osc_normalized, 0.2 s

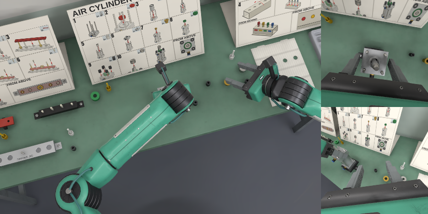R 685 -185 190, 67 48 -57, 59 -81 0, 56. L 703 28 119, 38 -1 -93, -2 -100 0, 70. Camera 291 169 1373, 29 -8 -95, -28 -96 0

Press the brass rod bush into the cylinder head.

[0.000, 0.000, 0.000, 0.000, 0.000, 0.000, -0.02, -0.031, 0.002, 0.074, 0.000, 0.000, 0.000, -0.28]
